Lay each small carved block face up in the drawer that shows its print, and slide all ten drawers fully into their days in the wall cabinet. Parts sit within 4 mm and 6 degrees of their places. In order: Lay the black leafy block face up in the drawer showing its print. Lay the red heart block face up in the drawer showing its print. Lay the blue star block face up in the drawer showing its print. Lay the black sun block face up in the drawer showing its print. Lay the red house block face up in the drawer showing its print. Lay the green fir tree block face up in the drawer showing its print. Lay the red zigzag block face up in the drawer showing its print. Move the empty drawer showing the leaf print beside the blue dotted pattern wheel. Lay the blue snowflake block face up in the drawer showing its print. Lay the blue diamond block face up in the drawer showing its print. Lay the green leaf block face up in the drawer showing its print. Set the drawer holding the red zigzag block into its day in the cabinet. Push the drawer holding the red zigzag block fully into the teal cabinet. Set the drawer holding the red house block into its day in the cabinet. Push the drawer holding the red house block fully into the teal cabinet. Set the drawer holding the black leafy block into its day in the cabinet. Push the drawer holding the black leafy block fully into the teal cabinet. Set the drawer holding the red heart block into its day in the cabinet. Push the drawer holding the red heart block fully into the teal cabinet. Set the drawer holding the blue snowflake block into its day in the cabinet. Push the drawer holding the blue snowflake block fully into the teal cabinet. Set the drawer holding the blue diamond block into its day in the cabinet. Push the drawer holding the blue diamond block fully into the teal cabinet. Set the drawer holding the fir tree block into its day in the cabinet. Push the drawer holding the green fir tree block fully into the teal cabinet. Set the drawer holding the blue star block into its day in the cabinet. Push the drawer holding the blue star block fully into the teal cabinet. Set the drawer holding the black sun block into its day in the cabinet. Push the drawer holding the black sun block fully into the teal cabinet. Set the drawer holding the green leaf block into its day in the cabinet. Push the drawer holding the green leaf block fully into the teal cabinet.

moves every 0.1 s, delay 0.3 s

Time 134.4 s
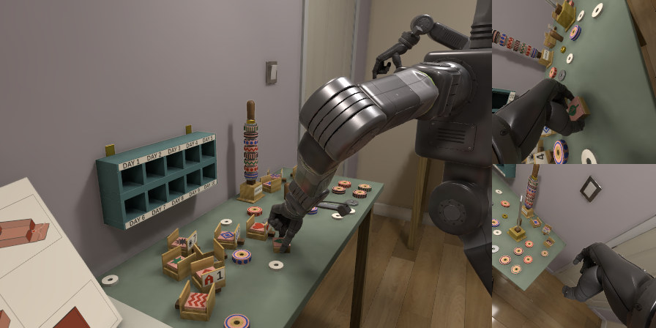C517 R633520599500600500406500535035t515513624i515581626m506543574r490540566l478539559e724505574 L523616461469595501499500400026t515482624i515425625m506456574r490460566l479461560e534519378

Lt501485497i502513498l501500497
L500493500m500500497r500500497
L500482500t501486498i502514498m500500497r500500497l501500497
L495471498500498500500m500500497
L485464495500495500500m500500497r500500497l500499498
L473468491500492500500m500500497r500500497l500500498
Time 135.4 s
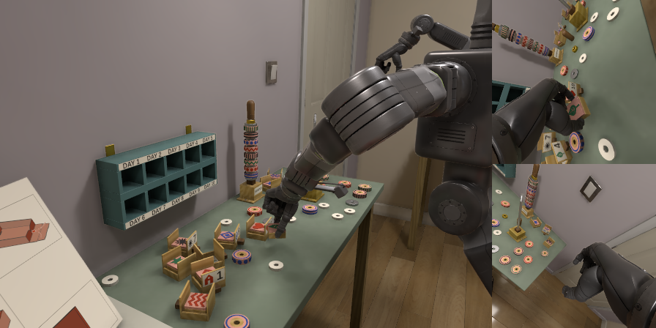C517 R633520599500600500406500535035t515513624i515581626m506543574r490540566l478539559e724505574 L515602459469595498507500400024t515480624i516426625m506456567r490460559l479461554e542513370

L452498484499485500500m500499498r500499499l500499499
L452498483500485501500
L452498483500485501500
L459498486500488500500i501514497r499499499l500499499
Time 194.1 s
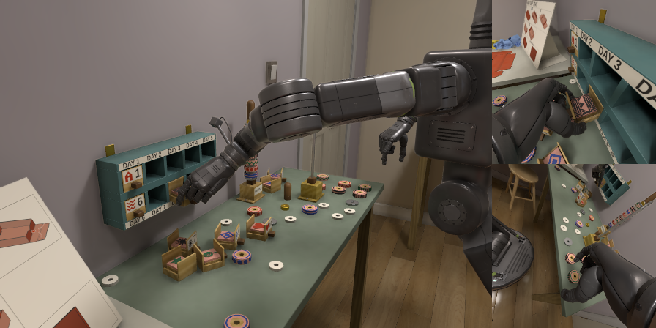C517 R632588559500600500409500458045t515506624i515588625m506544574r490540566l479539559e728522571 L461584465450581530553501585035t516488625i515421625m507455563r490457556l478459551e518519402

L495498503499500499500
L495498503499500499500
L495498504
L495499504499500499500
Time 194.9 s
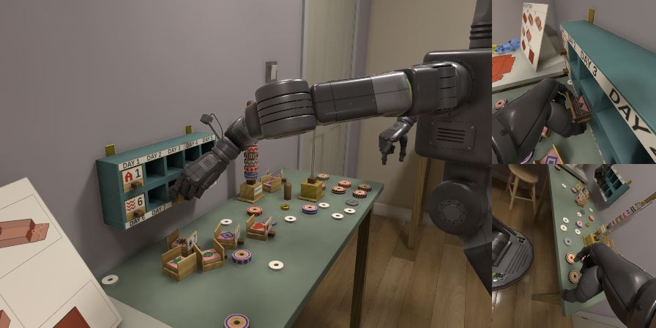C517 R632588559500600500409500458045t515506624i515588625m506544574r490540566l479539559e728522571 L457583467454584528552501585035t516488625i515421625m507455563r490457556l478459551e516519406

hold
Lt500485498i501515498
Lt500497500i500503500
L500500500t500501500i500499500
Lt500501500i500499500
Lt500502500i500498500
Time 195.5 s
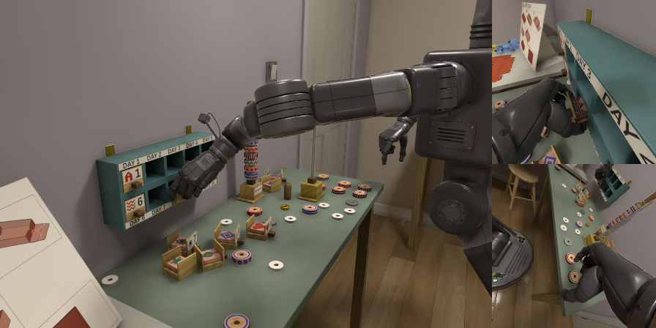C517 R632588559500600500409500458045t515506624i515588625m506544574r490540566l479539559e728522571 L456583468454584528552500585036t516489625i515421625m507455563r490457556l478459551e516519406

Lt500502500i500498500
Lt500505500i500493500m500501503r500501502l500501501
Lt500503500i500494500m500501507r500501504l501503503
Li500496500m500502507r500503505l501502505
Lt499500500m500500506r500501506l501501503
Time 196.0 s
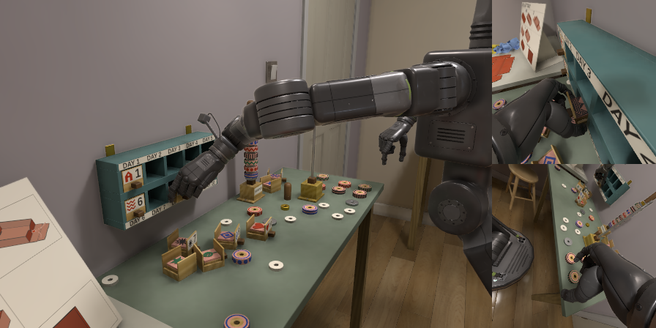C517 R632588559500600500409500458045t515506624i515588625m506544574r490540566l479539559e728522571 L456583468454584528553500585040t516492625i515418626m507455563r490457556l478459551e516519406

L504499498m500500504l500500502
L514498492499501500500m500499503r500500504l500500502
L524497489499503500500t500499500r500500502
L530498492500506500500m500500501r500500502l501500502
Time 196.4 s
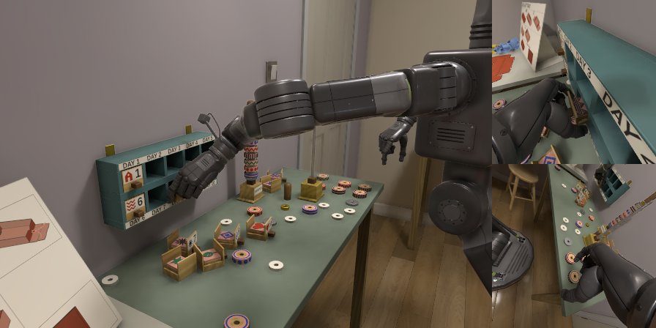C517 R632588559500600500409500458045t515506624i515588625m506544574r490540566l479539559e728522571 L456583468454584528553500585045t515494625i515413626m507457571r490460562l479461555e516519406

L531499500500509500500l501500502
L528499510500509500500r500500501
L519499516500507500500
L507500516500504499500l500500501
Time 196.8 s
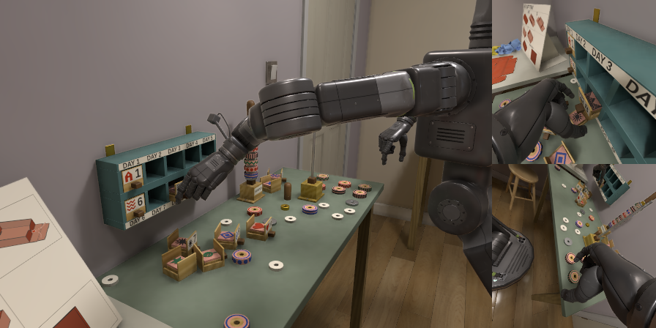C517 R632588559500600500409500458045t515506624i515588625m506544574r490540566l479539559e728522571 L466582465456584530557501582044t515494625i515413626m506456574r490460565l479461558e519518399

L496500513
L487500511e494497512
L484499510e494497513
L485498509
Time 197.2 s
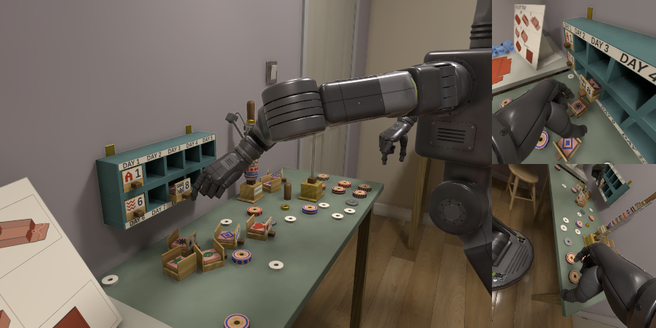C517 R632588559500600500409500458045t515506624i515588625m506544574r490540566l479539559e728522571 L472582470459585534564500577044t515494625i515413626m507457574r490460566l479461559e518519401

L489499507
hold
L498499502
L499499501
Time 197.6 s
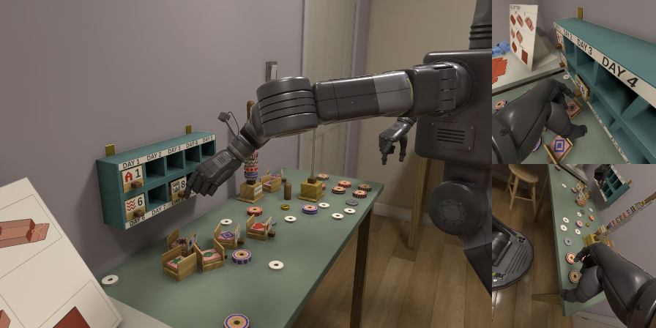C517 R632588559500600500409500458045t515506624i515588625m506544574r490540566l479539559e728522571 L466582474459585534564500577044t515494625i515413626m507457574r490460566l479461559e517518405

hold
hold
L507501491
L514503480500499500500
L511508464500497500500
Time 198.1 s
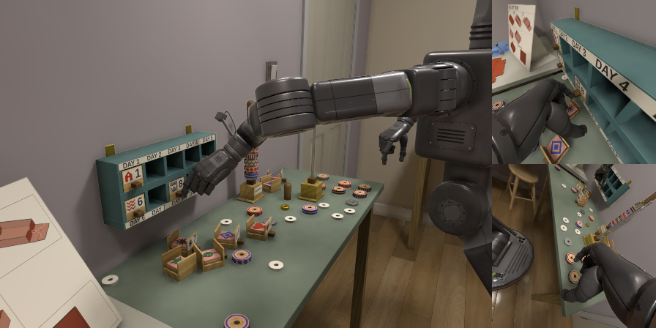C517 R632587559500600500409500458045t515506624i515588625m506544574r490540566l479539559e728522571 L465582474459585534564500577044t515494625i514413625m507457574r490460566l479461559e516518406

L503512454499495499500
L495516448499494499500
L492516448499493499500
L491516449499493499500
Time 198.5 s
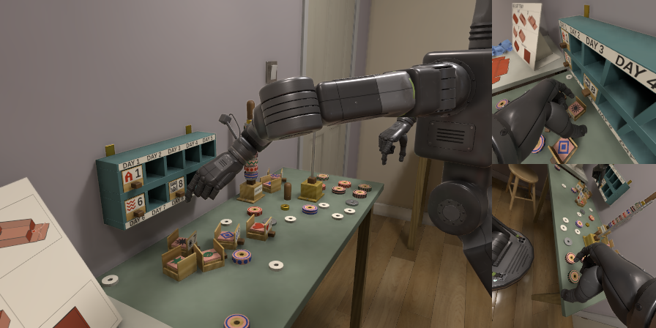C517 R632588559500600500409500458045t515506624i515588625m506544574r490540566l479539559e728522571 L469585465458585533562500579044t515494625i515413626m507457574r490460566l479461559e521518396

L492515451499494498500
L493512461499495499500
L496508475500496499500
L498503489500498500500
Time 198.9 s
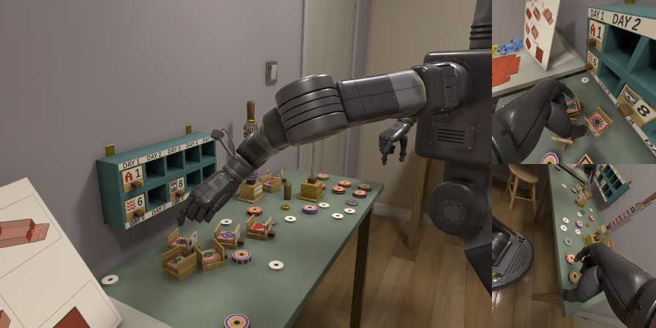C517 R632587559500600500409500458045t515506624i515588625m506544574r490540566l479539559e728522571 L465591443457586528554500584044t515494625i515413626m507457574r490460566l479461559e527517386

hold
hold
hold
hold
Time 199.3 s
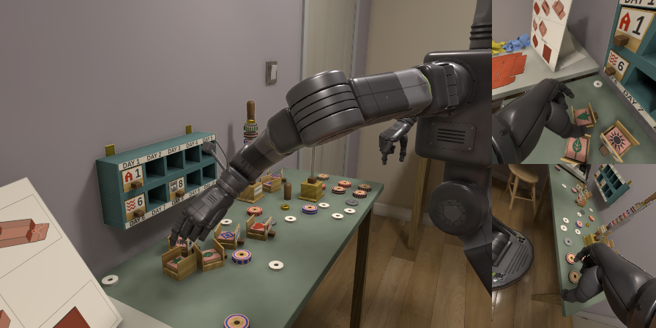C517 R632587559500600500409500458045t515506624i515588625m506544574r490540566l479539559e728522571 L464595434457586526551500586044t515494625i515413626m507457574r490460566l479461559e529516384

hold
L500499502
hold
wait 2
B500498500
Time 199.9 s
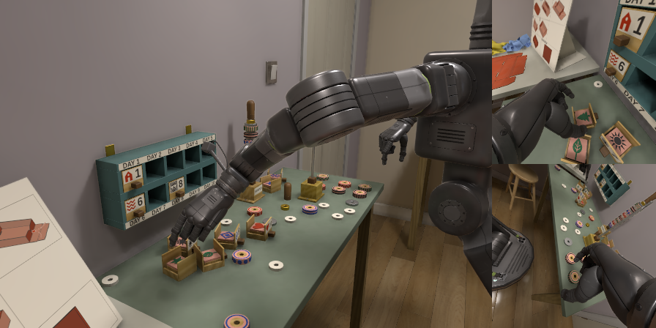C517 R632587559500600500409500458045t515506624i515588625m506544574r490540566l479539559e728522571 L464594434456586526551500586044t515494625i515413626m507457574r490460566l479461559e529516384

B502491500
L500499501 B504481499
B506472499
B508463499
B509455498
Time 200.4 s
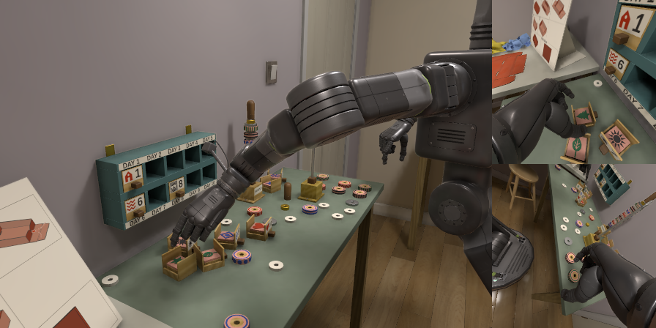C517 R634587561501600501409501458045t515506624i515588625m506544574r490540566l479539559e731522574 L465595437457586526551500586044t515494625i515413626m507457574r490460566l479461559e531516387

B510447498
B511442498
B513439498
B513437498
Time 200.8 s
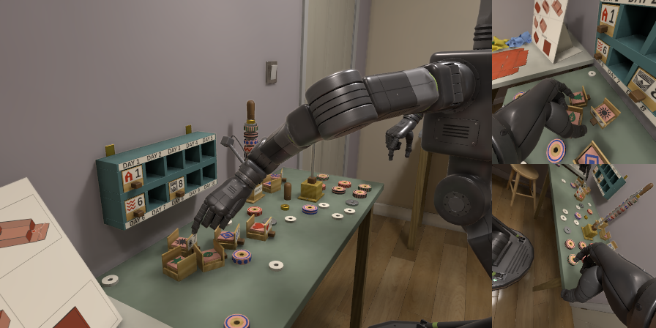C517 R647588577500600500409501459045t515506624i515588625m506544574r490540566l479539559e744522588 L478595454457586526551500586044t515494625i515413626m507457574r490460566l479461559e543516403

B513434498
B513434498
B513436497
R500500501 B513439498
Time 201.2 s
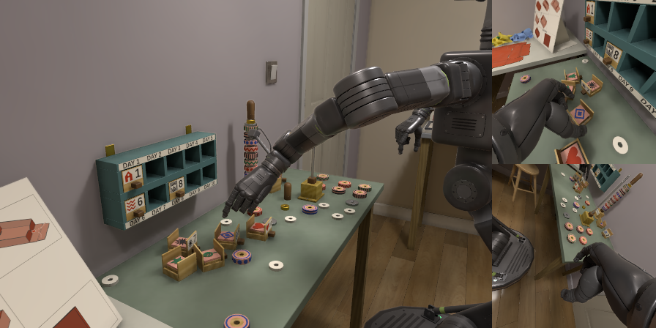C517 R666588599500600500409501459045t515506624i515588625m506544574r490540566l479539559e762522610 L495595476457586526552500586044t515494625i515413626m507457574r490460566l479461559e560516425

B512444498
B510450498
B508457498
B507465499
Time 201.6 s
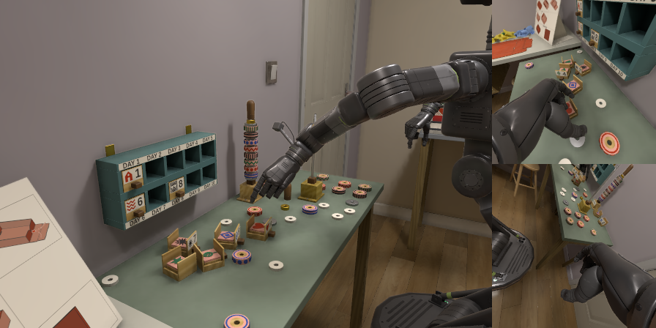C517 R684588621500600500408500460045t515506624i515588625m506544574r490540566l479539559e780522631 L513594499457586526552500585044t515494625i515413626m507457574r490460566l479461559e577516447

B506473499
B504483499
B501492500
hold
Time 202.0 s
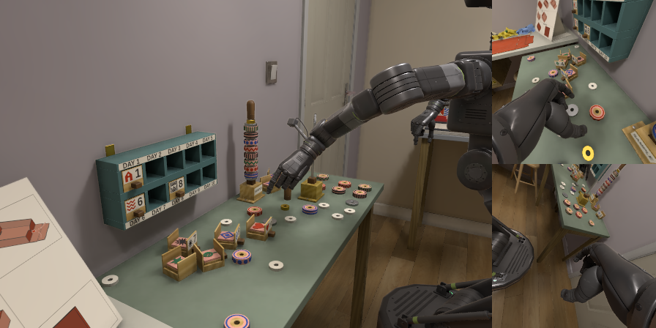C517 R695588634500600500408500460045t515506624i515588625m506544574r490540566l479539559e791522643 L524594513457586526553500585044t515494625i515413626m507457574r490460566l479461559e587516461

hold
hold
hold
hold
